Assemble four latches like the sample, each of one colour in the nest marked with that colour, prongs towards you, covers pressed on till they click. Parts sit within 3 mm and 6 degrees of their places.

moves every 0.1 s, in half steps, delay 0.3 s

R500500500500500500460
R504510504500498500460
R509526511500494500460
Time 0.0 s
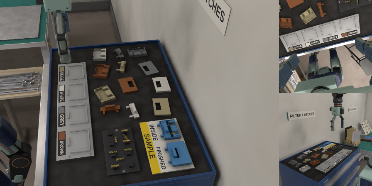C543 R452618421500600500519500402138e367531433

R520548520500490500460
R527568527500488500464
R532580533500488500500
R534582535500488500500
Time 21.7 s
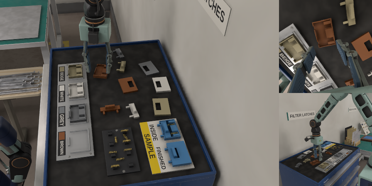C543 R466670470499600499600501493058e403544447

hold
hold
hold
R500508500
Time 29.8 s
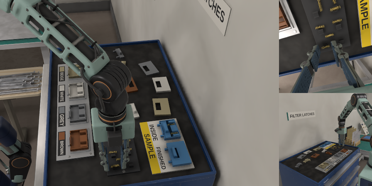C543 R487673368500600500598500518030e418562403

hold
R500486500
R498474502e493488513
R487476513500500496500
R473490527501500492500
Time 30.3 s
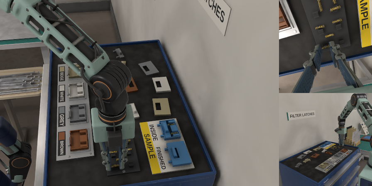C543 R487673368500600500598500518022e418562403

R455494545503500488500
R440492559502500486500
R433494566502498486500
R431498566502498486500
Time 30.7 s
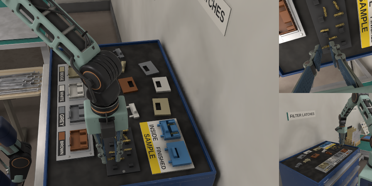C543 R483669372504600500598496517022e414557406

R432502564505500487500
R436504561505500487500
R451506546503500490500
R467506532501500492500
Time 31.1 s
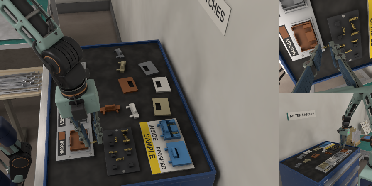C543 R469668386516599502597484518022e399544412

R484504516
R494502505502500500500
hold
hold
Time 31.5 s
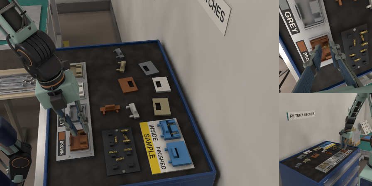C543 R459669395524597503595476518022e388537416

R502510502
R502520502502502500500
R502518500
R500510498
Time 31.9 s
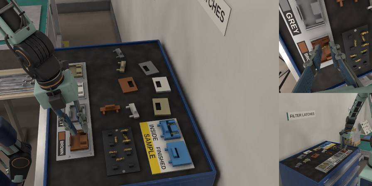C543 R459669395524597504596476517022e387537416

R500504500
R500502502500500500504
hold
R500500500
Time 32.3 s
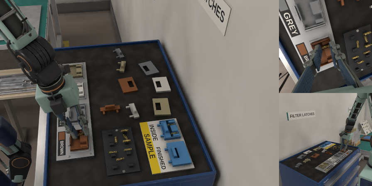C543 R459673395524597504596476516022e390539414

hold
hold
R502500500
R504500502
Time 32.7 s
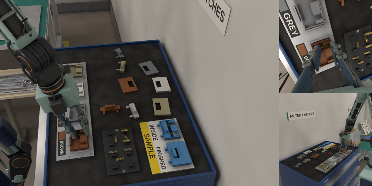C543 R459673395524597504596476516027e390539414

R504500502
hold
hold
hold
R496486498
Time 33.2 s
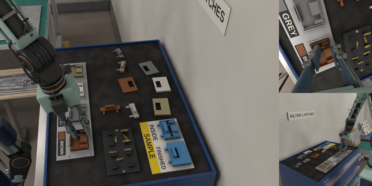C543 R460673395524597504596476516026e390539414

R496472498500500502505
R510472497498500504500
R532482495499500508500
R559492490497500512500
R577498488498500514500
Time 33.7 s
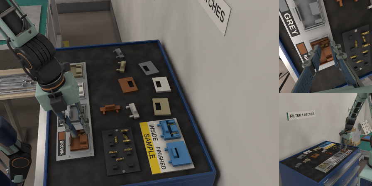C543 R459670395523597504596476516030e388538415

R587502489498500514500
R587502487498500514500
R583500487496500515500
R577502488495500513500
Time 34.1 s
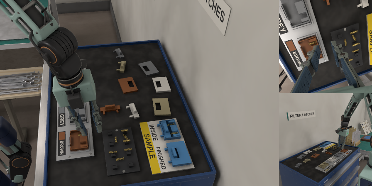C543 R471667393515599503597485517032e397542415

R561510491497500510500
R544516493499500508500
R522510498
hold
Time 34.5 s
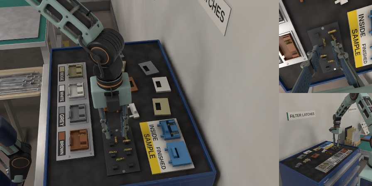C543 R488668390503600501598496517032e414554414

R500498500
hold
R500502500
R500504500500498500500
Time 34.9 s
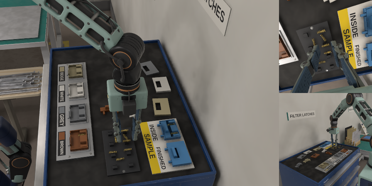C543 R494670390499600500599501517032e420560413

R500508500
R500514500
R500516500
R500510500
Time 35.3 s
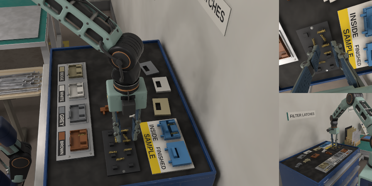C543 R494670390500600500598500518032e420560413

R500506500
hold
hold
R500500500500500500489
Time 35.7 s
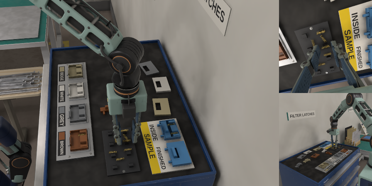C543 R494673389500600500598500518031e421561413

hold
hold
hold
hold
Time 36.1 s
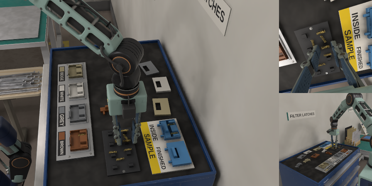C543 R494673389500600500598500518029e421561413

hold
R500486500e497494510
R496474500
R480476498499500494500
R455488495501500488500
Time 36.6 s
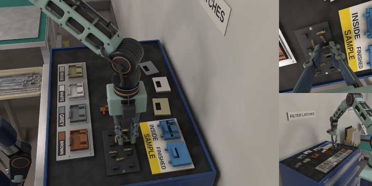C543 R494673389500600500598500518022e421561413

R425492492504500483500
R400494491504498481500
R392498487504500481500
R400502491504500483500
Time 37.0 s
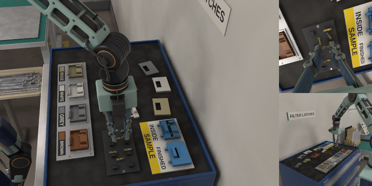C543 R488669389506600501598494518022e415555414

R423506492503500488500
R445506496503500490500
R472504497
R492502499
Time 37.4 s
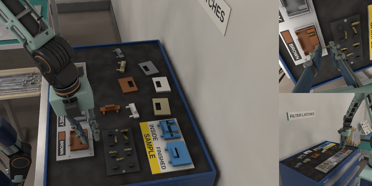C543 R466669386520598503596480518022e395542412

hold
hold
R500510500
R500520500500502500500
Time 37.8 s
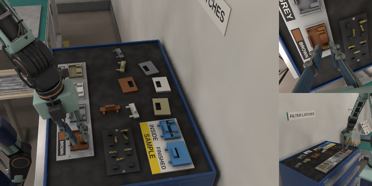C543 R461669386524597504595476518022e389539411

R500518500
R500510500
hold
R500502502500500500504
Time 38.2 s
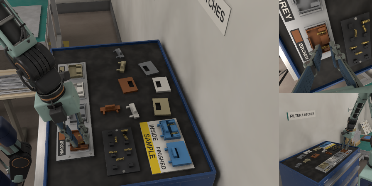C543 R461672386523597504596476517022e390540410

hold
hold
hold
hold
